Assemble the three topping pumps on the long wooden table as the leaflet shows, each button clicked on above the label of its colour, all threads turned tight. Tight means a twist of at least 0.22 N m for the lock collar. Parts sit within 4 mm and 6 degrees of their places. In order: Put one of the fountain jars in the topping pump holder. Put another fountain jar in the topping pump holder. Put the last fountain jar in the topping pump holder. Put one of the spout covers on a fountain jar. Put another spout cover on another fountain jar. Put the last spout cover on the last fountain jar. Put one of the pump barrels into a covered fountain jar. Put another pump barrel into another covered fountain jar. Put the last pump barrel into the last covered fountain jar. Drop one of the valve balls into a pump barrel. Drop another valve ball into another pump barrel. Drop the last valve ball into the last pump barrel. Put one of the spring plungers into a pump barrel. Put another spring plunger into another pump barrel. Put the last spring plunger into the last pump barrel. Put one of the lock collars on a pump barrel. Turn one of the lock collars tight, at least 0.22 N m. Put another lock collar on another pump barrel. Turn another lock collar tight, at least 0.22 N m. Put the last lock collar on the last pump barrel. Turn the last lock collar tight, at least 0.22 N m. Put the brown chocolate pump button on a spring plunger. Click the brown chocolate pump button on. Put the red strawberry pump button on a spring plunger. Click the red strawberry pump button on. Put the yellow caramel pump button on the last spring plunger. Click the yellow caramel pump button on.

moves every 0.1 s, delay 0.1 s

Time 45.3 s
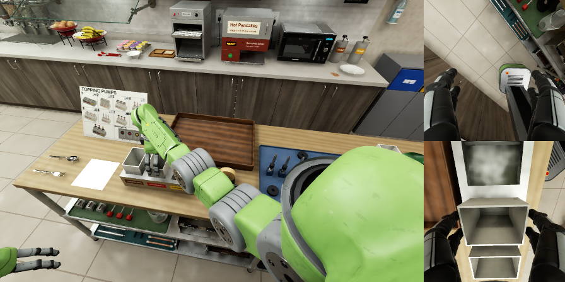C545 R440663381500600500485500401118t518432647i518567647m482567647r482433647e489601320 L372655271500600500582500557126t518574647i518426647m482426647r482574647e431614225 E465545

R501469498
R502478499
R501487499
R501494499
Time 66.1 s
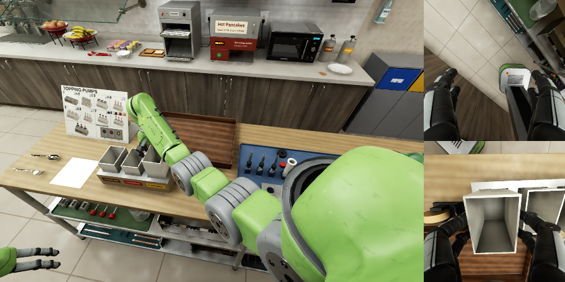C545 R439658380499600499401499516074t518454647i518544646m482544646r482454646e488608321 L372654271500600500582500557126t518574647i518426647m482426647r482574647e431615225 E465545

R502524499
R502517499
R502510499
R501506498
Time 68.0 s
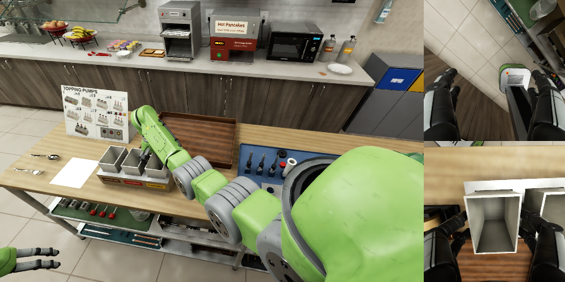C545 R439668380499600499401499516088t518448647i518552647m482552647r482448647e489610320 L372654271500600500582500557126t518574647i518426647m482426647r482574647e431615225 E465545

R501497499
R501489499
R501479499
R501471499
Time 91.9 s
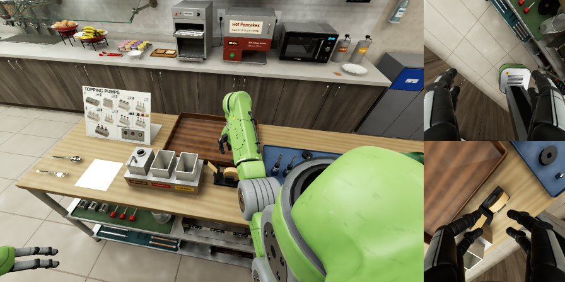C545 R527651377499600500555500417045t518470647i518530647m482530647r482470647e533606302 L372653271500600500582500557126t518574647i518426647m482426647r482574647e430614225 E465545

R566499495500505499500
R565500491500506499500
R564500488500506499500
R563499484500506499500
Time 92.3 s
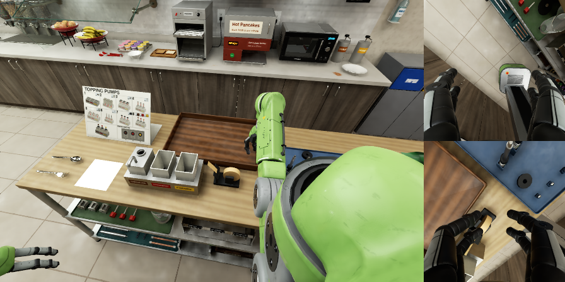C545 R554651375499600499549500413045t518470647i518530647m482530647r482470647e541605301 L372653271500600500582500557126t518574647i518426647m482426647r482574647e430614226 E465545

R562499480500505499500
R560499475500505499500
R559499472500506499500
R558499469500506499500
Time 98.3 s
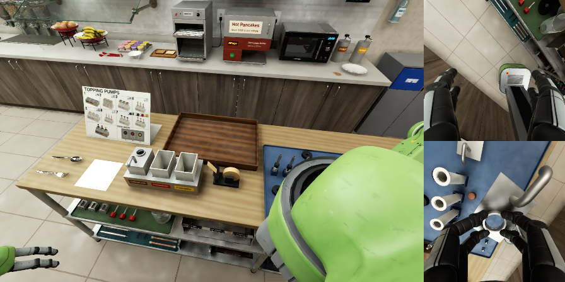C545 R643644338500600501520501402021t519482645i518519645m482517645r482483645e579595296 L371653271500600500582500557126t518574647i518426647m482426647r482574647e429614226 E465545

R443484530499510501500
R440495533499511501500
R442499535500511501500
R443499537500512501500
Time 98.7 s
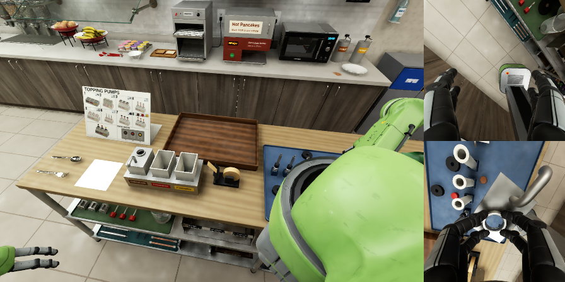C545 R621638351500600500506500400021t520482645i518519645m482517645r482483645e567597299 L372653271500600500582500557126t518574647i518426647m482426647r482574647e430614226 E465545

R444499538500512501500
R444499538500512500500e478502515
R442499536500512500500e477498514
R440498532500512500500e477498513
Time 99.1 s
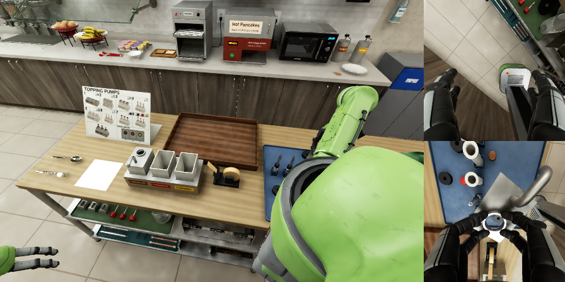C545 R598638367500600500489500401021t520482645i518519645m482517645r482483645e557598305 L372653271500600500582500557126t518574647i518426647m482426647r482574647e429614225 E465545

R439498529500512501500e477499512
R437498525501512501500i501470485m501474488r501526488e476500511
R437498521501512500500e476501509
R436498517500512500500i501470485m501474488r501526488e475500508
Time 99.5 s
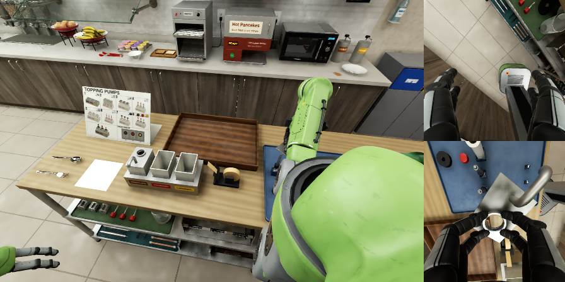C545 R574638379500600500472500404021t520482645i518519645m482517645r482483645e548599309 L372653271500600500582500557126t518574647i518426647m482426647r482574647e430614225 E465545

R434498514500512501500i501470485m501474488r501526488e475500508
R433498511500512501500i501470485m501474488r501526488e474499505
R432499507500512501500i501470485m501474488r501526488e474500504
R433498503500512500500i501470485m501474488r501526488e474500502
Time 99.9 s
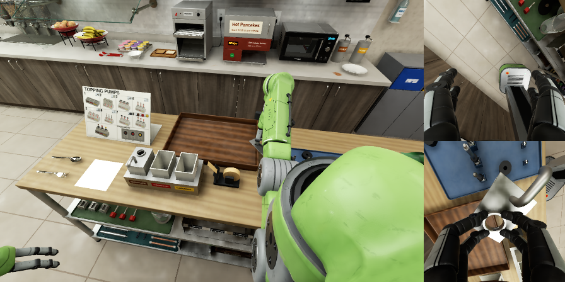C545 R546638385500600500455500410021t520482645i518519645m482517645r482483645e537598312 L372653271500600500582500557126t518574647i518426647m482426647r482574647e430614225 E465545

R433498499501512500500t498519491i501470485m502474488r502526488e474500501
R433498495501512501500i502470485m502474488r502526488e473500498
R433498491500512501500i502470485m502474488r502526488e474500499
R433499487500512501500i502470484m502474488r502526488e474500498
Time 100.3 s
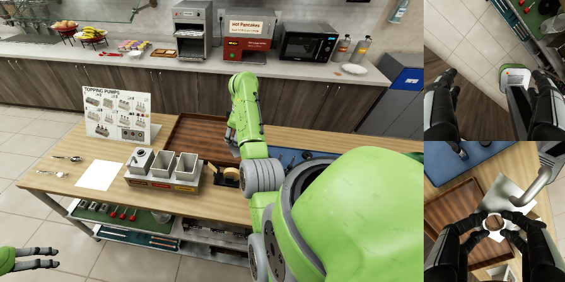C545 R519638385500600501441501419021t519482645i518519645m482517645r482483645e526599311 L372653271500600500582500557126t518574647i518426647m482426647r482574647e430614225 E465545

R434499485500512500500i502470484m502474488r502526488e473499497
R434499485500512501500i502470484m502474488r502526488e473497499
R434498488500511501500i502470485m502474488r502526488e472494504
R434498494500510501500i502470485m502474488r502526488e469493510
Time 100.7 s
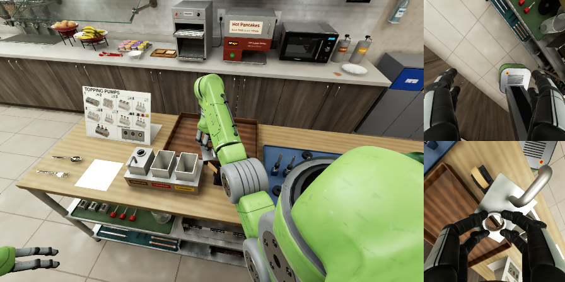C545 R492638380500600501428501431021t519482645i518519645m482517645r482483645e515598310 L372653271500600500582500557126t518574647i518426647m482426647r482574647e430614225 E465545

R433499501500509501500i502470485m502474488r502526488e465494517 Le499499501
R433500506500509501500i502470485m502474488r502526488
R434501510500509501500i502470485m502474488r502526488
R440509509500508501500i502470485m502474488r502526488
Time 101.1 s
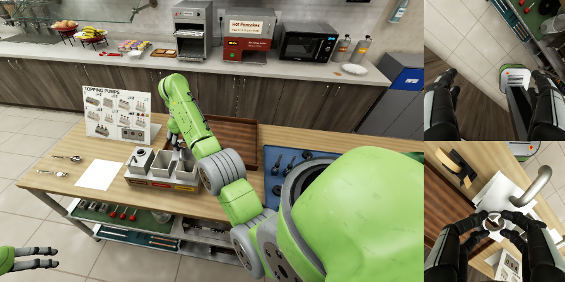C545 R464638381501600500419501441021t519482645i518519645m482517645r482483645e500594318 L372653271500600500582500557126t518574647i518426647m482426647r482574647e430613225 E465545

R450521507501506501500i502470485m502474488r502526488
R467529504501504502500i502470485m502474488r502526488
R486530502501502502500i502470484m502474488r502526488
R499523501i502470485m502474488r502526488
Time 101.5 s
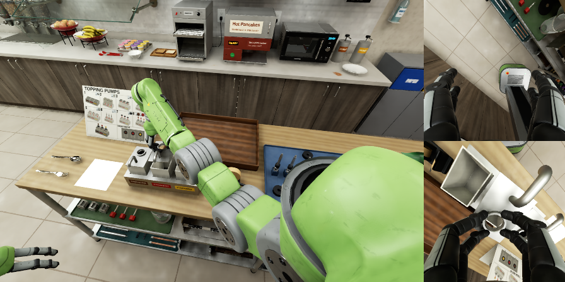C545 R446647383501600499415501448021t519482645i518519645m482517645r482483645e491596322 L373653271500600500582500557126t518574647i518426647m482426647r482574647e431613225 E465545

R504515500i502470485m502474488r502526488
R504507500i502470485m502474488r502526488
Ri502470484m502474488r502526488
Ri502470484m502474488r502526488
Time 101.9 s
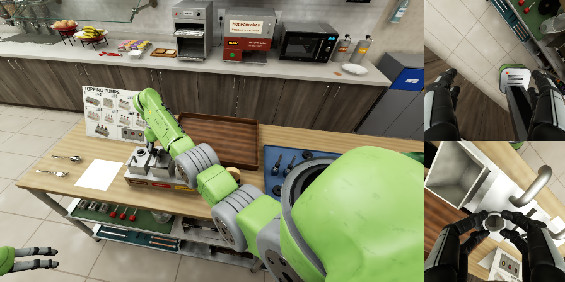C545 R445653384500600500415500448021t519482645i518519645m482517645r482483645e491599322 L372653271500600500582500557126t518574647i518426647m482426647r482574647e431613225 E465545

R501499499i502470485m502474488r502526488
Ri502470485m502474488r502526488
Ri502470485m502474488r502526488
Ri502470484m502474488r502526488
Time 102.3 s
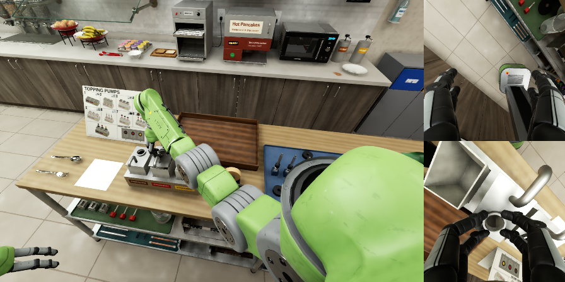C545 R446653384500600500415500448021t519482645i518519645m482517645r482483645e491600322 L372653271500600500582500557126t518574647i518426647m482426647r482574647e431613225 E465545

Ri502470484m503474488r503526488
Ri502470484m503475488r503526488
Ri502470484m503475488r503526488
R501499499500501500500i503470484m503475488r503526488
R502503500499503501500i503470484m503475488r503526488
R503507501497506501500i503470484m503475488r503526488
R504508500i503470484m503475488r503526488
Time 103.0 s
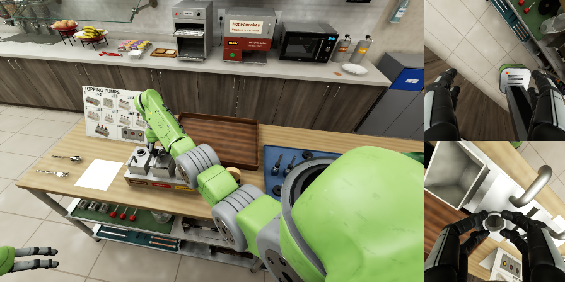C545 R446655384499600499413499451021t519482645i518519645m482517645r482483645e492600323 L372653271500600500582500557126t518574647i518426647m482426647r482574647e431613225 E465545

R503505499499502501500i503470484m503475488r503526488
R502505499i503470484m503475488r503526488
R501504499i503470484m503475488r503526488
R501503499i503470484m503475488r503525488
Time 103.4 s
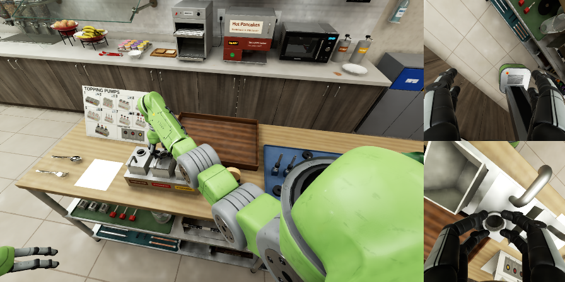C545 R446658385499600498412498453021t519482645i518519645m482517645r482483645e492601323 L372653271500600500582500557126t518574647i518426647m482426647r482574647e431613225 E465545

R501502498i503470484m503475488r503525488
Ri503470484m503475488r503525488
Ri503470484m503475488r503525488
R501499499i503470484m503475488r503525488
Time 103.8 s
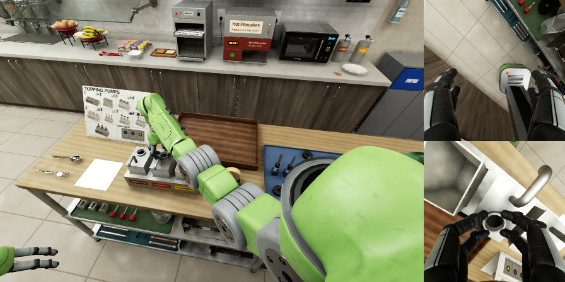C545 R446659384499600498412498453021t519482645i518519645m482517645r482483645e492602323 L372653271500600500582500557126t518574647i518426647m482426647r482574647e431613225 E465545

Ri503470484m503475488r503525488
Ri503470484m503475488r503525488
Ri503470484m503475488r503525488
Ri503470484m503475488r503525488
Ri503470484m503475488r503525488
Ri503470484m503475488r503525488
Ri503470484m503475489r503525489
R502499499i503470484m503475489r503525489
Ri503470484m503475489r503525489
R502499498i503469484m503475488r503525488
Ri503469484m503475488r503525488
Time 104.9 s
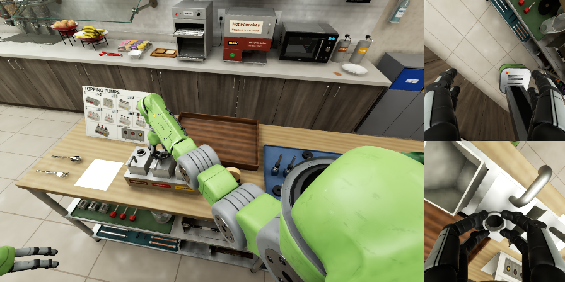C545 R446659385499600498412498453021t519482645i518519645m482517645r482483645e492602323 L372653271500600500582500557126t518574647i518426647m482426647r482574647e431613225 E465545

Ri503469484m504475489r504525489
Ri503470484m504475489r504525489
R502499499500500500500t499510496i502484493m502487495r502513495
Rt500499500i500499500m500499500r500501500
Ri500501500m500501500r500499500
Rt500499500i500501500m500501500r500499500
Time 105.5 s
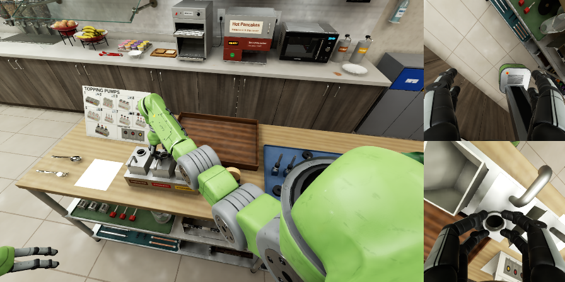C545 R446659385499600498412498453025t519480645i518521646m482519645r482481645e492602323 L372653271500600500582500557126t518574647i518426647m482426647r482574647e431613225 E465545

Rt500499500i500501500m500501500r500498500
Rt500498500i500502500m500502500r500498500
Rt499494500i500505500m500506500r500493500
Rt499493501i500506501m500508501r500491501
Rt499493501i500504501m500507501r500491502
Rt500497501m500503501r500492502
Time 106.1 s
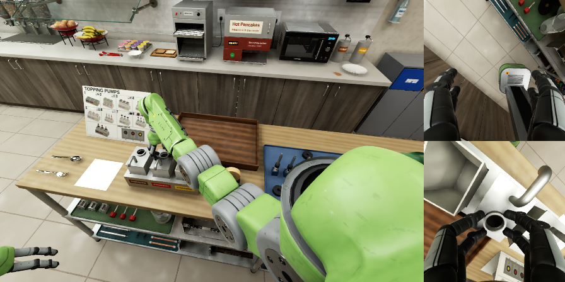C545 R446659385499600498412498453037t519474646i518527646m482526646r482475645e492602323 L372653271500600500582500557126t518574647i518426647m482426647r482574647e431613225 E465545

R501495499
R501486499t500501500r500494501
R501480499r500499500
R501480499r500503500
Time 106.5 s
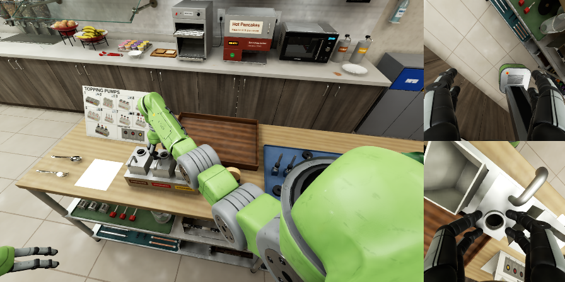C545 R446655385499600498412498453040t519472646i518528647m482528647r482469647e492600323 L372653271500600500582500557126t518574647i518426647m482426647r482574647e431613225 E465545

R502485498
R501490498
R501495499
hold
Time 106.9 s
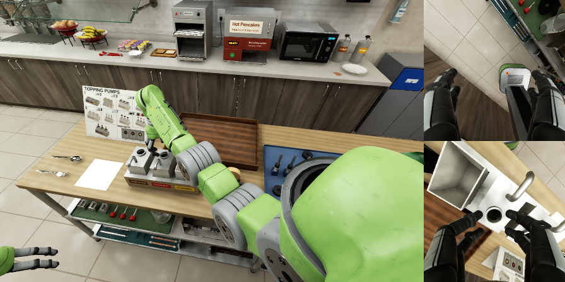C545 R446650384499600498412498453039t518472646i518528647m482528647r482472647e492598323 L372653271500600500582500557126t518574647i518426647m482426647r482574647e431613225 E465545

hold
hold
hold
hold
B498497500
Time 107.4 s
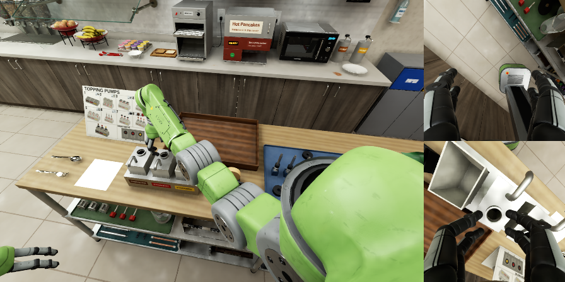C545 R446650385499600498412498453039t518472646i518528647m482528647r482472647e492598323 L372653271500600500582500557126t518574647i518426647m482426647r482574647e431613225 E465545

B494488500
B489474500
B484461500
R510498501 B479451500
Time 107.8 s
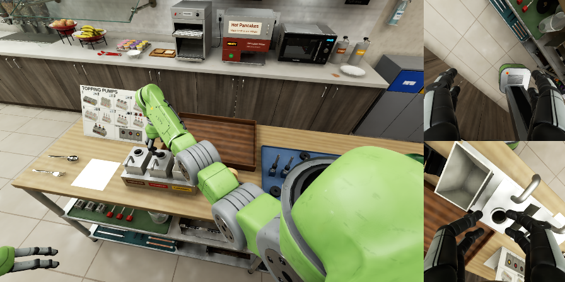C545 R448650385500600498412499453039t518472646i518528647m482528647r482472647e496598324 L374654271501600500582499557126t518574647i518426647m482426647r482574647e435613226 E465545

B476445500
B475441501
B476442501
B477446501
